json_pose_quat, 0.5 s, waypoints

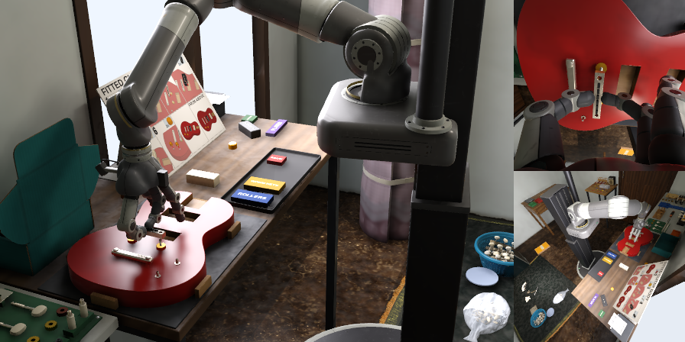R 509 287 83, -1 3 -100, -16 -99 -3, 9, tips 0 -20 157, 30 108 170, 0 13 159, -30 95 176. Base. Camera -62 1448 855, 24 -86 -45, -97 -25 -3
{"arm": {"position": [0.509, 0.287, 0.083], "rotation": [0.016, -0.997, 0.079, 0.007], "gripper": 0.009, "thumb": [0.000, -0.020, 0.157], "index": [0.030, 0.108, 0.170], "middle": [0.000, 0.013, 0.159], "ring": [-0.030, 0.095, 0.176]}, "base": [0.000, 0.000, 0.000]}

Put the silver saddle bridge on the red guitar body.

{"arm": {"position": [0.514, 0.284, 0.078], "gripper": 0.000, "thumb": [0.000, -0.014, 0.155], "middle": [0.000, 0.005, 0.155]}, "base": [0.000, 0.000, -0.001]}
